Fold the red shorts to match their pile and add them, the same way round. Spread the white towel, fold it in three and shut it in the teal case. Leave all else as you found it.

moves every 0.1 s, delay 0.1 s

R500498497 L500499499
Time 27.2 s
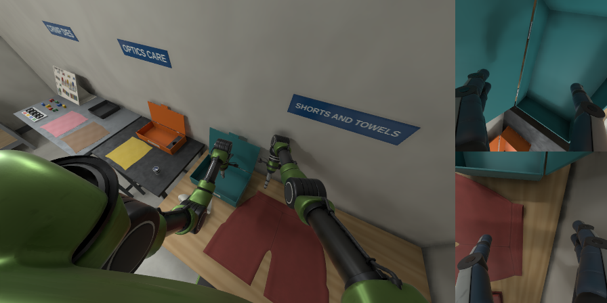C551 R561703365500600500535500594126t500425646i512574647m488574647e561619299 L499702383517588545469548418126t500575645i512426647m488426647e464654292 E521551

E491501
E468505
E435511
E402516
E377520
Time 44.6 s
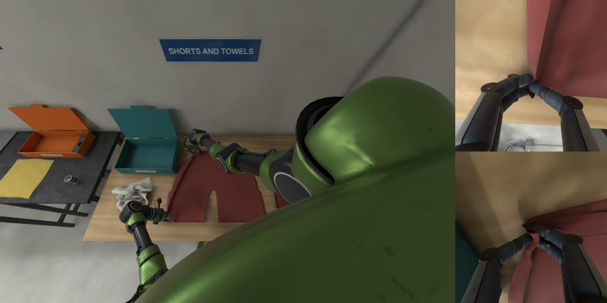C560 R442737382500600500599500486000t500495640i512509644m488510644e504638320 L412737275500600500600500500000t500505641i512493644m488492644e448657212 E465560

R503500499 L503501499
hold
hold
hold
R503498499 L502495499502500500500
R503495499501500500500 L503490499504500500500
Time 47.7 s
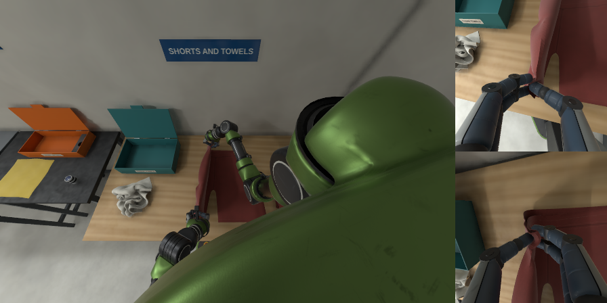C560 R474708382479597513598521502000t500495640i512509644m488509645e532655293 L467689275477581554597520510000t500505641i512494644m488493644e427642165 E465560

R534498500501496505500 L560497499501498504500
R534500499501496505500 L560500498500497504500
R534501499501496506500 L559503498498497505500
R534503499500496506500 L558506498497497505500
R533505499500496506500 L557509498496497505500
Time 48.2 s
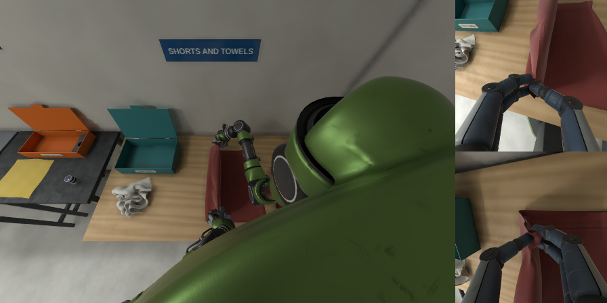C560 R487708381471595513596528508000t500495640i512509644m488509645e536656290 L490688275470579554595526514000t500505641i512494644m488493644e421651191 E465560

R532507499500496505500 L555513499495497505500
R531508499500496505500 L553515499493497505500
R530510499499496505500 L551518499492498505500
R529512499499496505500 L550521499491498504500
R528513499499496504500 L548524499490498504500
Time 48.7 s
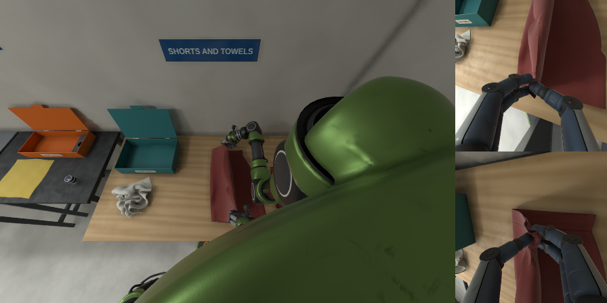C560 R500711381462592511592536513000t500496640i512509644m488509645e538656292 L512694275462580547592535515000t500505641i512494644m488493644e441657207 E465560

R526515499499497504500 L546526499489498504500
R525516499499497504500 L543529499489498504500
R523517499499497504500 L540531499488499504500
R521518499498498504500 L537532499487499503500
R519518499498498503500 L533533499487500502500
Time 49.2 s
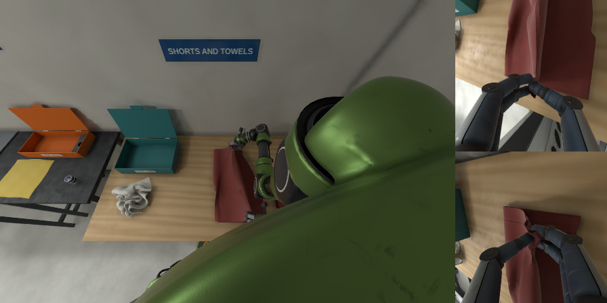C560 R510717381456590508589542517000t500496640i512509644m488509645e541654296 L530705275455583534589543512000t500505641i512494644m488493644e461656217 E465560

R517518499498498503500 L529533500487499502500
R514518499498498502500 L524532500488500502500
R512517499498499502500 L521531500488500502500
R510516499498499501500 L517529500489500501500
R508513499 L513524499491500500500
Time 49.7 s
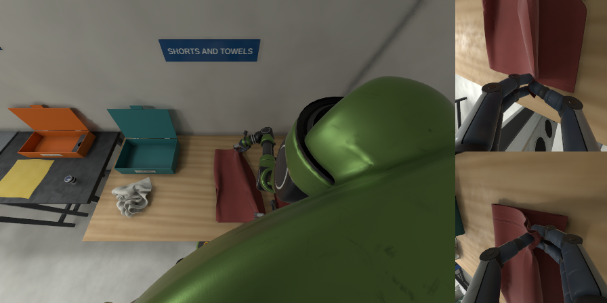C560 R517725381452588504587547518000t500496640i512509644m488509645e543652303 L541719275451585518587549505000t500505641i512494644m488493644e476651225 E465560

R505508499 L508515499494500500500
hold
hold
R499499498500500500500
R499499499
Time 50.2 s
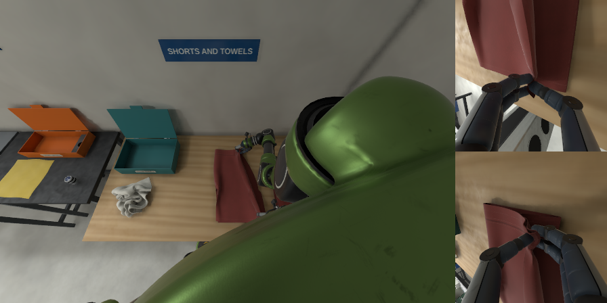C560 R519729381452587503586547518000t500496640i512509644m488509645e545651306 L545725275451586511587550500000t500505641i512494644m488493644e482648229 E465560

hold
hold
R500499499
hold
L499499498
R499499498
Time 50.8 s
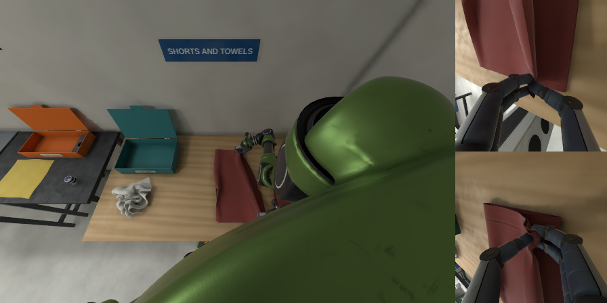C560 R519729381451587503586547518000t500496640i512509644m488509645e545651306 L545725275451586511587549500000t500505641i512494644m488493644e482648229 E465560

hold
hold
hold
R499500499500500498500 L499502499499500497500
R498501499499500495500 L499505499498500494500
R497503499499501491500 L499508499497500491500
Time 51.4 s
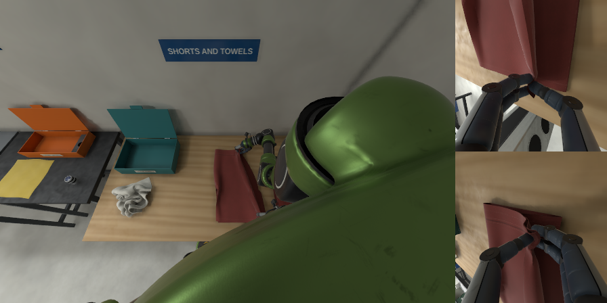C560 R518729381452588503586547518000t500496640i512509644m488509645e544651306 L545725275451587511587549500000t500505641i512494644m488493644e482649229 E465560

R496505499499501488500 L499511499496501488500
R495507499499502486500 L498513499496501486500
R495507500499501486500 L498513499495501486500
R495507500499501486500 L498514499495501486500
R496507500499501486500 L499513499495501486500
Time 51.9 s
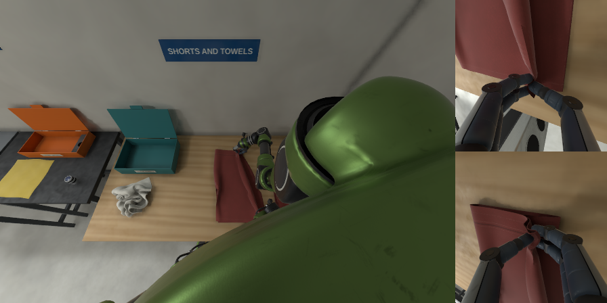C560 R517732381466594501593533516000t500496640i512509644m488509645e542652304 L545730275466594506594535497000t500505641i512494644m488493644e475651228 E465560

R496506499499502487500 L499512499496501487500
R497505499499501489500 L499509499497500489500t500482490
R498502500499501491500t500511495i500488495m500488495 L500507499498500491500t500488495i500511495m500512495
R501501500500500492500t500497502i500499500m500500499 L501504499499500492500t500502501i500499500m500499500
R502500500500500492500t500487505i500508502m500508502 L502502498499500492500t500512504i500490502m500491502
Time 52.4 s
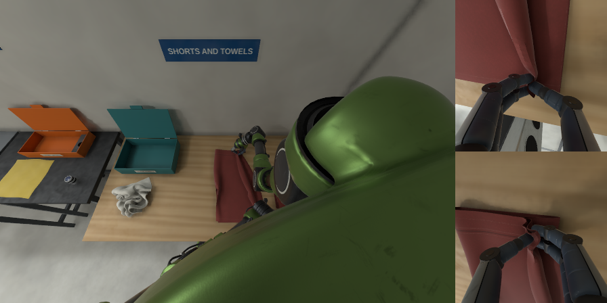C560 R517735381483598500598517514000t500495640i512509644m488509645e539653303 L545734275482598501598518495000t500505641i512494644m488493644e470653227 E465560

R503499499500500492500t500486505i500509502m500509502 L503501498500500492500t500513505i500490502m500491502
R503499499500500492500t500482504i500513502m500512502 L503500499500500492500t500516504i500485502m500488502
R503499499500500492500i500506501m500505501 L503499499500500492500t500507502m500494501
R503499499500500492500t500487501i500506500m500506500 L503499499500500492500t500507500i500487501m500493500
R503498500500500493500t500490500 L503499498500500492500i500495500
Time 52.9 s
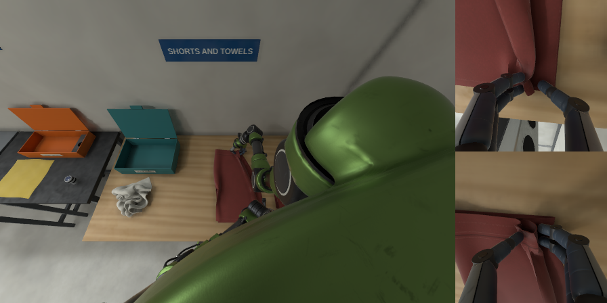C560 R518735382494600500599506514025t500477646i512520647m488520647e538653302 L546735275493600500600507495023t500521646i512480647m488481647e467654225 E465560

Rt500493500
R501499499500500497500t500497500m500501500 Lt500501500
Rt500504498i500497499m500497499
Rt500513497i500492498m500491498 Li500501500
Rt500505500i500501500m500501500
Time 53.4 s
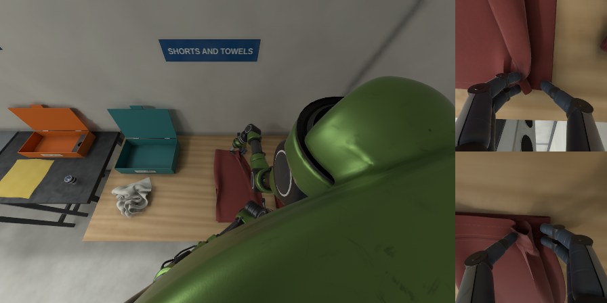C560 R519735382500600499599500514036t500469646i512523646m488523647e538653302 L547735275500600500600500495031t500524646i512475647m488477647e465655224 E465560

Rt500501501i500501501m500501501 Li500502500
Rt500504499i500496499m500496499 Li500501500
Rt500511496i500489497m500489497
Rt500500501i500503500m500503500
Rt500496502
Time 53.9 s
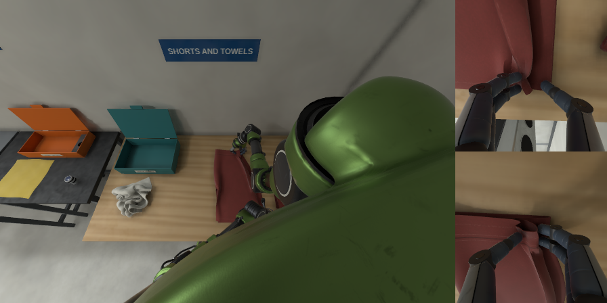C560 R519735382500600499599500514019t500480644i512516645m488516645e538653302 L547735275500600500600500495030t500524646i512477646m488477647e465655224 E465560

Rt500493503
Rt500495502i500504501
Rt500497501
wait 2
R502499499 L502500499
R504499499t500500499 L504500499t500499500m500501500
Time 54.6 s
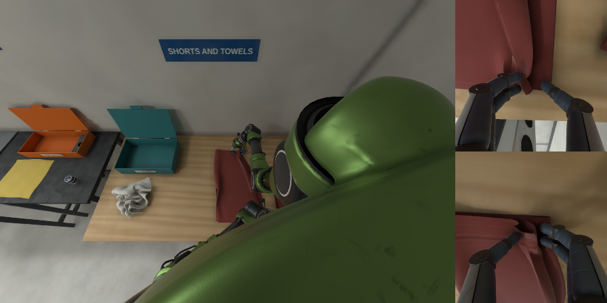C560 R519735382500600499599500514032t500474646i512523646m488523646e538653302 L547735275500600500600500495030t500524646i512477646m488477647e465655224 E465560

R507499499t500501499 L507500499i500501500
R509499499 L510500499i500499500
R511499499 L512500499t500496499i500503500m500503500
R513499499t500502500 L513499499t500499500i500502500m500501500
R515499499 L514499498t500496499m500503499
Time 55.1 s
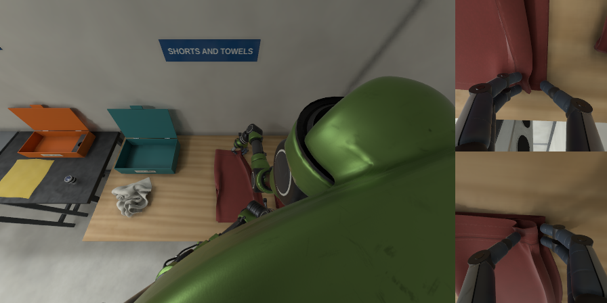C560 R521735382500600499599500514031t500474646i512523646m488523646e538653302 L550735275500600500600500495029t500523646i512477646m488478647e467654226 E465560

R516498499 L515499498t500501500m500499500
R517497498 L515497499m500499500
R517496498 L514497499
R515494498 L513494499
R512492499 L511492498t500501500i500499500m500499500
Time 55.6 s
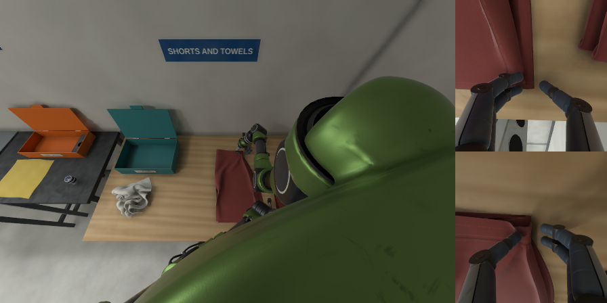C560 R528734382500600500599500514030t500476646i512523646m488523646e540653302 L556734275500600500600500495026t500522645i512479646m488479646e471653228 E465560

R509487499 L508488498
R507482499 L506483499t500501500m500499500
R505478499 L505478499i500499500
R503476499 L503476499t500501500i500499500m500499500
R502478498 L502478499
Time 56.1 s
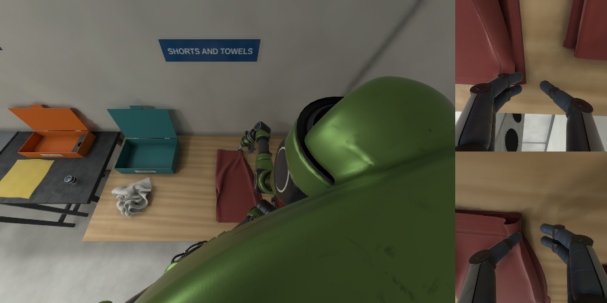C560 R532729382500600500599500514030t500476646i512523646m488523646e541653300 L560729275500600500600500495028t500523645i512478646m488478646e473652228 E465560

R501481498 L501481499
R500487499 L500487499
R500492499
hold
hold
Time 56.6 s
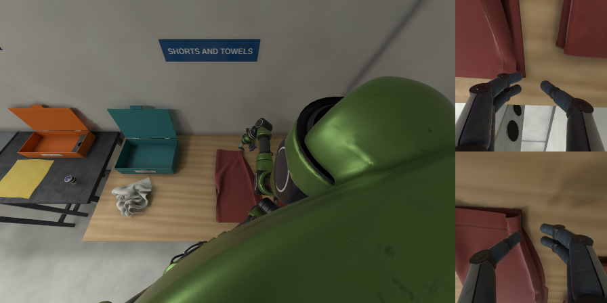C560 R533722382500600499599500514030t500476646i512523646m488523646e541654299 L560723275500600500600500495030t500524645i512477646m488477646e472652227 E465560

hold
L493500499
L485500499t500501500i500499500m500499500
L476500499
L470499499
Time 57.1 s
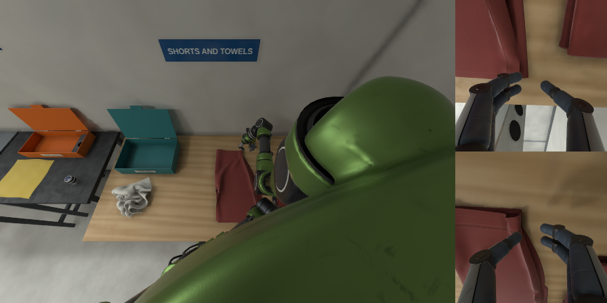C560 R533722382500600499599500514030t500476646i512523646m488523646e540654299 L557722275500600500600500495030t500524645i512477647m488477646e471653227 E465560

L463499499
R500499499501500500500 L459499500t500501500i500499500m500499500
R501500498502498499500 L453499501500499500500
R501501498504494498500t500499500 L450499502i500499500m500499500
R502502497506491496500 L447499502500499500500
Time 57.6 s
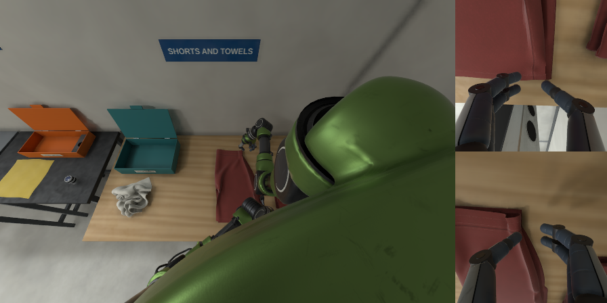C560 R533722382501600501599499515030t500476646i512523646m488523646e541654299 L542722275500600500600500495033t500525645i512476647m488476647e460656221 E465560

R502502497507488495500 L447499503t500501500i500499500m500499500
R503503496509484493500 L446498505500499500500i500499500
R504503496510482492500i500501500m500501500 L446498508t500502500i500498500m500498500
R504502495510480492500 L445497513500498501500
R503501495510479492500 L444496518t500502500i500498500
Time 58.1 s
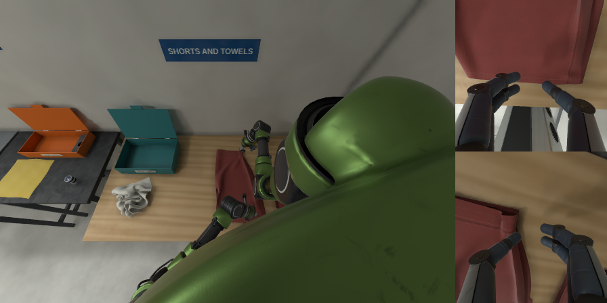C560 R534724381507599511595490531031t500475646i512523646m488523646e540655295 L523722277501600500600499496035t500527645i512475647m488475647e449657212 E465560

R502501495510478492500 L445495523500498501500t500501500m500499500
R501500495509478492500t500499500m500501500 L447495527t500501500m500499500
R501500494509478492500 L453496530i500499500m500499500
R500499494508478492500 L458497532500499501500t500501500i500499500m500498500
R500500493508478493500 L466498535t500501500i500499500
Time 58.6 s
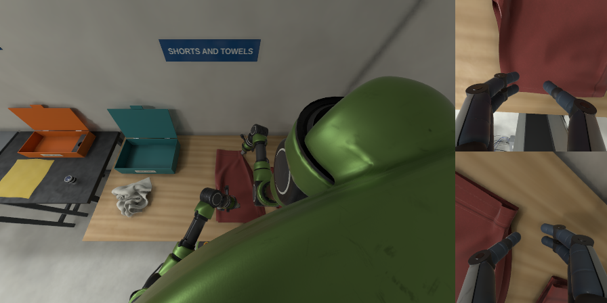C560 R536724380512595529577473557032t500474646i512524646m488524646e539656289 L499720289501600500600499499039t500528645i512473647m488473647e447657209 E465560

R499499493507477493500i500501500m500501500 L473498537t500502500i500499500
R498499491507477493500 L478500541t500501500i500499500
R498498491506477492500t500499500 L481501545t500501500i500499500m500499500
R498498490505477492500 L484502547501499500500i500499500
R497498490505476493500 L487503546t500501500i500499500
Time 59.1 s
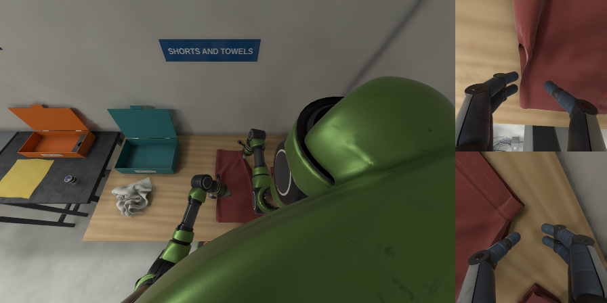C560 R535724377510590542552460575034t500474646i512525647m488525646e538657282 L489720305500600499600500499042t500530645i512471647m488471647e450657220 E465560

R497498489504476493500 L490503543
R496498487504476493500i500501500m500501500 L493503539
R496498487503476493500 L496502533
R497499486503477493500 L497502528
R498499490502484495500 L498501518
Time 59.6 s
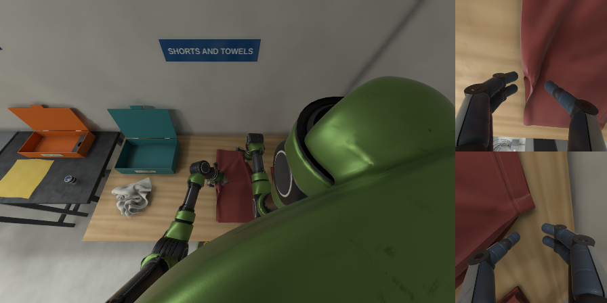C560 R534723373503587549520451585035t500473646i512525647m488526646e538657275 L486722321501600500600499500043t500531645i512471647m488471647e452654236 E465560

R499499493501491497500
R499499497
hold
hold
hold
R499499494500492498500
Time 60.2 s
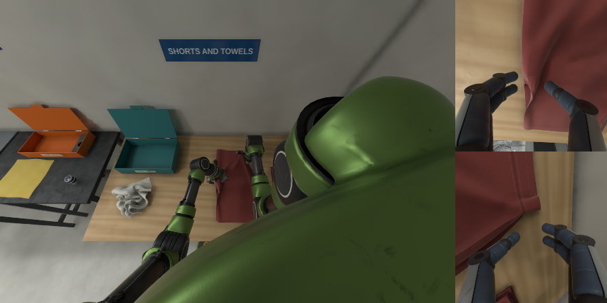C560 R533723372501586550509450586035t500473646i512526647m488526646e538657273 L485722325500600500600500500043t500531645i512471647m488471647e453652241 E465560

R498499489501485496500t500499500i500501500
R497499485501479494500
R497500483501477493500
R497500481500476492500
R498500481499476492500m500501500
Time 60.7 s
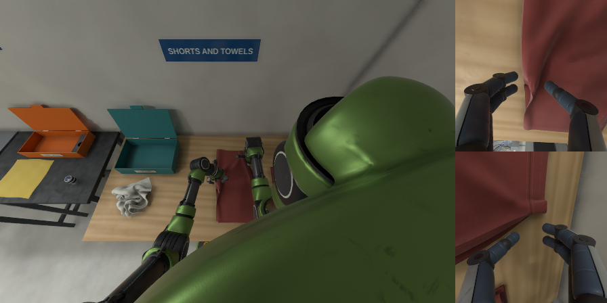C560 R532723368496586551490449586036t500473646i512526647m488526646e539657269 L485722325500600500600500500043t500531645i512471647m488471647e453652241 E465560

R498500480498476492500
R499501480498476492500
R500501478497476493500
R501501477497476493500t500499500i500501500
R501501476496476492500
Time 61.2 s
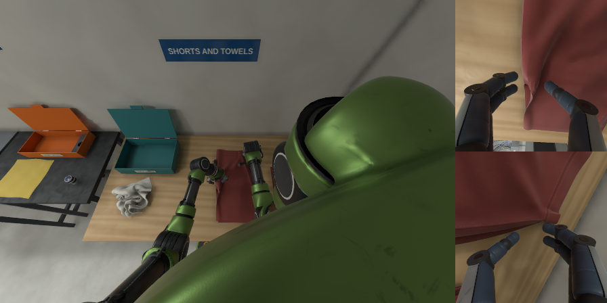C560 R532724360488588546456454577037t500472646i512526647m488527647e539657263 L485722325500600500600500500043t500531645i512471647m488471647e453652241 E465560

R502501476496476492500
R503501476495476492500
R504501475495476492500t500499500i500501500m500501500
R505501475494477491500
R507501474494477491500
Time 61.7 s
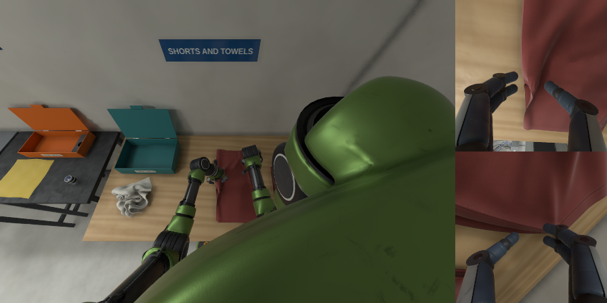C560 R532725351484592535428465560038t500471646i512527647m488527647e541656257 L485722325500600500600500500043t500531645i512471647m488471647e453652241 E465560

R508500474493477491500
R509500474493477491500m500501500
R510499474492478491500
R511499473491478491500
R512498473491479491500
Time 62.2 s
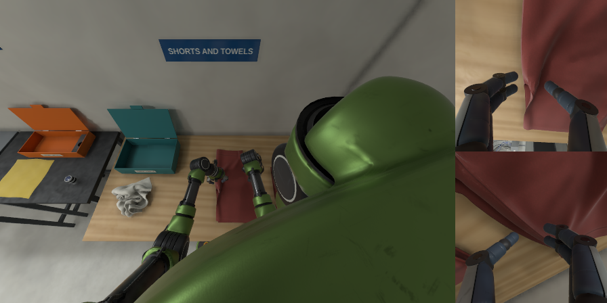C560 R536725341487597521409479536040t500471646i512528647m488528647e542654251 L485722325500600500600500500043t500531645i512471647m488471647e453652241 E465560

R513497475491480491500t500499500i500501500
R510497480493484493500
R506498488
hold
hold
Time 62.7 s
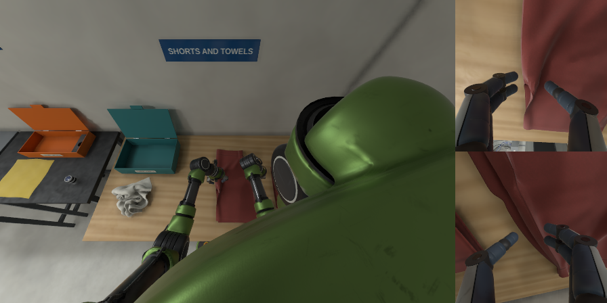C560 R540725332493599508401492514041t500470646i512529647m488528647e544653246 L485722325500600500600500500043t500531645i512471647m488471647e453652241 E465560

hold
hold
hold
R498499499 L498500499 B499500499
R496499501500499499500 L496500500 B498499497
R493500502 L493499500500499500500 B497499495
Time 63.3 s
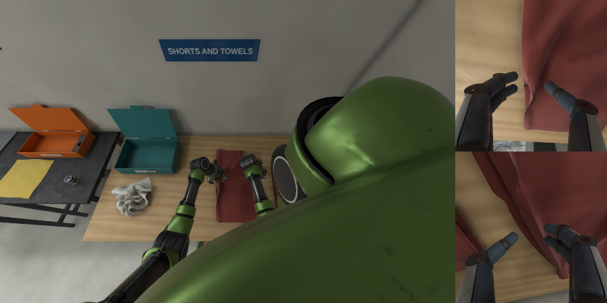C560 R540725331494600507401493513041t500470646i512529647m488528647e544653246 L485722325500600500600500500043t500531645i512471647m488471647e453652241 E465560

R491500503500498500500 L491499501 B496499493
R488500505 L489499501500498500500 B496498492
R485499506500498500500 L486499501500497500500 B495498491
R482499507500497500500 L483500501500497500500 B494498489
R480499508500497500500 L481500501500497500500 B493498488
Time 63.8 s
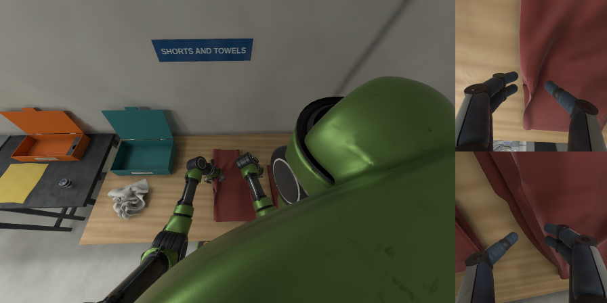C560 R536725333494600507401494510041t500470646i512529647m488528647e545654249 L481722326501600500600499503043t500531645i512471647m488471647e452652241 E465560

R478499508500496500500 L479499501500497501500 B492497486
R475499509500496501500 L477499501500496501500 B491497485
R473500509500496501500 L475499502500496500500 B490497484
R471499510500495501500 L472499502500495500500 B490496483
R469499511500495500500 L470499501500495500500 B490496481
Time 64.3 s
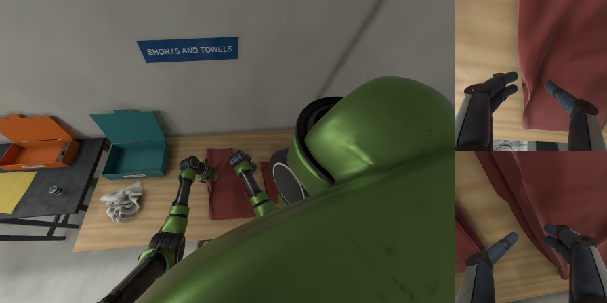C560 R526725337494600507400493505041t500470646i512529647m488528647e545655256 L472722327500600500600500508043t500531645i512471647m488471647e449652241 E465560

R467499511500495500500 L469500501500495500500 B489496480
R465499511500495500500 L467500501500494500500 B488496479
R463499510500494500500 L466499500500494500500 B488496479
R462499510500494501500 L465499499501494501500 B487496478
R460499510500494501500 L463499499501494501500 B487495477
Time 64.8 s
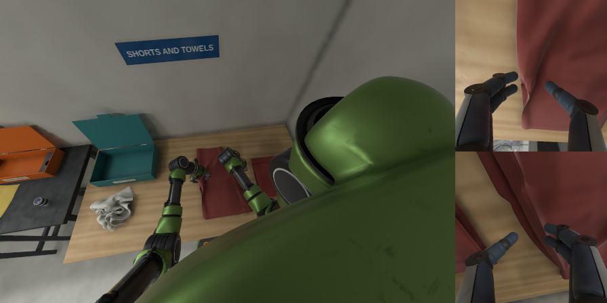C560 R514725342494600506400494498041t500470646i512529647m488528647e544657264 L460722328501600500599499515043t500531645i512471647m488471647e446652240 E465560

R459499510500494501500 L462500498500494501500 B487495477
R458499510500493500500 L462500498500494500500 B487496476
R457500509500493500500 L461500497500494500500 B486496476
R456499508500493500500 L461499496500493500500 B486495476
R456499507500494501500 L461499495500493501500 B486495476
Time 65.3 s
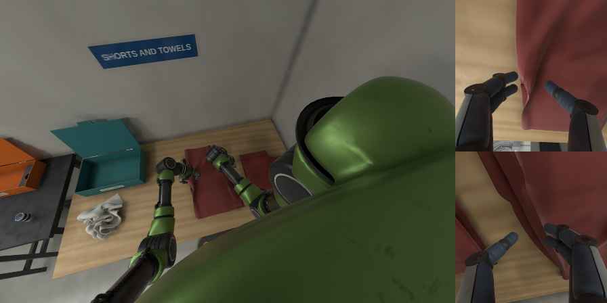C560 R496725346493600505401494488041t500470646i512529647m488528647e537657275 L444722327501600500597499524043t500531645i512471647m488471647e442653239 E465560

R456499507500494501500 L461499495500493501500 B486495475
R456499506500493501500 L461499494500494501500 B486495476
R456499505500493500500 L461499494500494500500 B486495476
R456499504500493500500 L462499493500494500500 B487496476
R457499503500494500500 L463499492500494500500 B487496477
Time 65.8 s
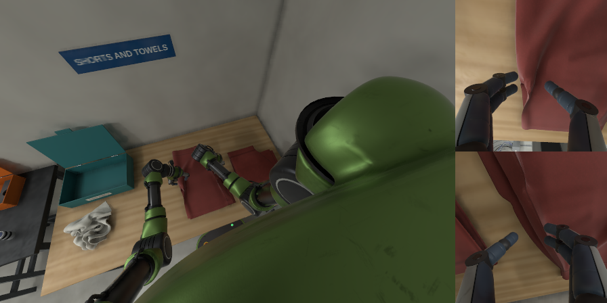C560 R478725349492600505402494479041t500470646i512529647m488528647e527656284 L428722326500600500595500533043t500531645i512471647m488471647e438652239 E465560

R458499502500494501500 L464500491500494500500 B487495478
R459499501500494501500 L465500491500494500500 B487495478
R462499501500494501500 L467499491500494501500 B488496478
R463499501500494500500 L468499491500494501500 B488496479
R464499500500495500500 L469499491500494501500 B489496481
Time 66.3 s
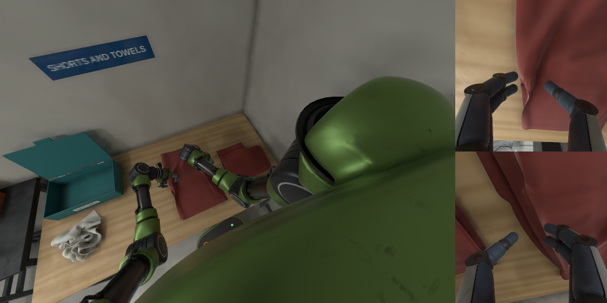C560 R463725350492600504404493472041t500470646i512529647m488528647e517653290 L415722323501600500592499540043t500531645i512471647m488471647e435652239 E465560

R465498499501495500500 L470499491500495500500 B490496482
R467498499500495500500 L472499491500495500500 B490497482
R469499498500495500500 L474499491500495500500 B491497484
R472499498500496501500 L477499491500496500500 B492497485
R475499498500496501500 L479499492500496500500 B492497486
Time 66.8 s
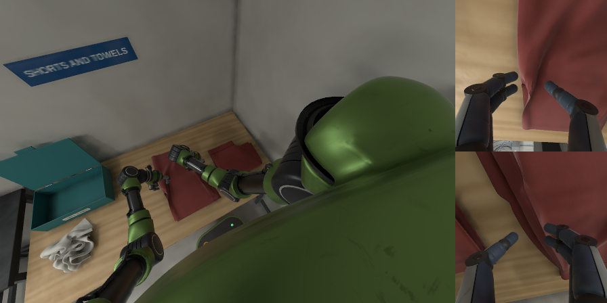C560 R448725351492600504407494464041t500470646i512529647m488528647e506649295 L402722319501600500588499547043t500531645i512471647m488471647e431651238 E465560

R478499498 L481500493 B492498488
R481499498500497500500 L484500493500497501500 B494498490
R482499497 L486499493500497501500 B495498491
R485499498500497500500 L487499495 B496498492
R488499499 L490499496500498500500 B496499493
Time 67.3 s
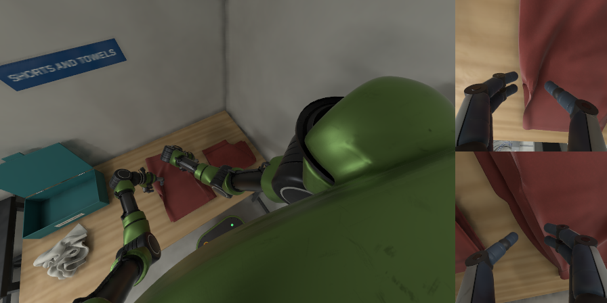C560 R439725350492600503408493460041t500470646i512529647m488528647e499645298 L394722317500600500586500551043t500531645i512471647m488471647e429651238 E465560

R491499499 L493499497 B497499495
R494499499 L496499497500499500500
L498499498 B500500499
hold
hold
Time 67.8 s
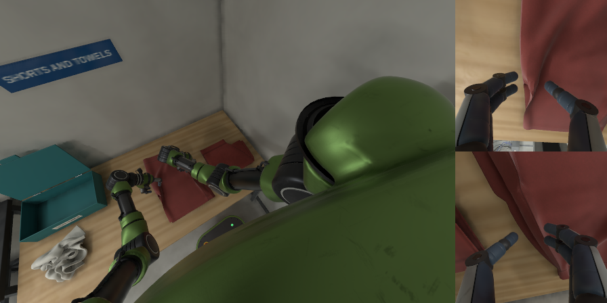C560 R436725350491600503409493459041t500470646i512529647m488528647e496643299 L392722316500600500585500552043t500531645i512471647m488471647e428651238 E465560

hold
R501499499
L501499499
hold
hold
R503500499500499500500 L500501499
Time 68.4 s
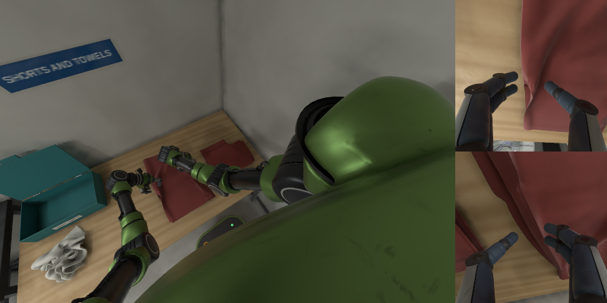C560 R435725350491600503409493459041t500470646i512529647m488528647e496643299 L392722316500600500585500552043t500531645i512471647m488471647e428651238 E465560

R506501498499498500500t500502500i500499500m500499500 L500502499t500499500i500501500m500501500
R509503498498496500500t500501500 L499505499501500499500
R510504497498495500500 L499506499t500500501
R512505497497493500500t500504499i500497500m500497500 L499508499501500498500t500497499i500503499m500503499
R512506497497492500500t500501500i500499500m500499500 L498509499501500498500t500499500i500501500m500501500
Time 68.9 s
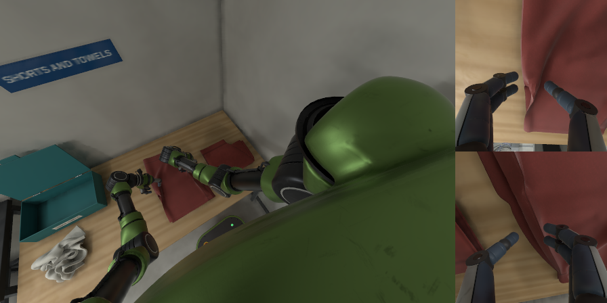C560 R438726349491600501411493455040t500471646i512528647m488527647e498644298 L391724315501600501585498552042t500530646i512471647m488471647e427651238 E465560

R511507498497492501500t500505499i500497499m500497499 L498511499501500498500t500496499i500503499m500503499
R510508498497492501500t500500501i500499500m500499500 L499511499501499498500t500501500i500499500m500499500
R507509498497493501500t500503499i500497499m500497499 L500511499t500500501i500500501m500500501
R504508499498495500500t500499500i500499500m500500501 L500511499501500499500t500501501i500499501m500499501
R502509499499497500500 L501511499
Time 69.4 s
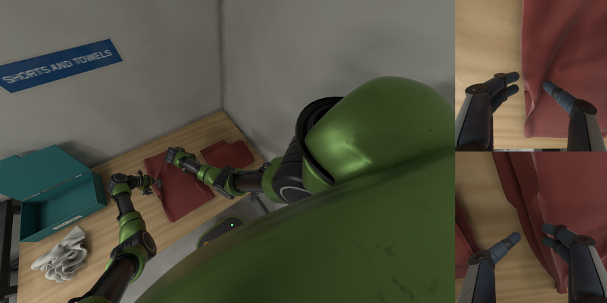C560 R441729348491599495416490446033t500475645i512525646m488524646e502646297 L390729315504600502585495553039t500529646i512473647m488472647e425650240 E465560

R501510499 L501512499
R501511499 L501512499
R501511499 L501512499
R501511499 L501511499
R501510499 L501510500
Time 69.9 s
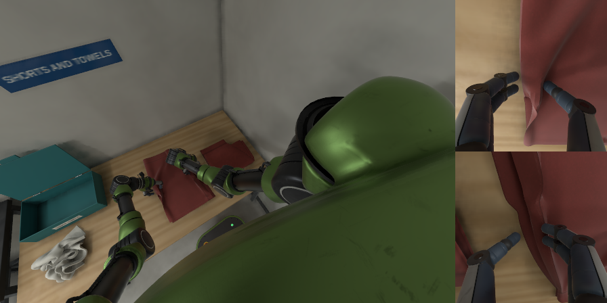C560 R441733348491599495417490445034t500474645i512525646m488525647e501646298 L390733315505600502585495552039t500529646i512472647m488472647e424649241 E465560

R501509499 L501509500
R501507499 L501507500
hold
L501502499
hold
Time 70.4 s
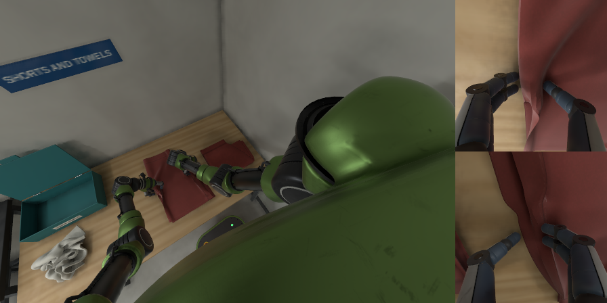C560 R441737348491599495417490445034t500474645i512525646m488525647e499645299 L390737316505600503585495552039t500528646i512472647m488472647e423648243 E465560

Rm500500499 Lt500500499
Li500501499
Rt500500501 Lm500501499
Rt500501500i500499500m500498500 Lt500498499i500503499m500503499
R500501499t500508498i500494499m500493499 L502501500t500490498i500507498m500508498
R499501498t500516495i500488497m500487497 L503501501t500483495i500513497m500513497
R498501498t500525490i500481494m500480494 L504500501t500475490i500519494m500519494
R498500498t500519492i500484495 Lt500474489i500520493m500520493
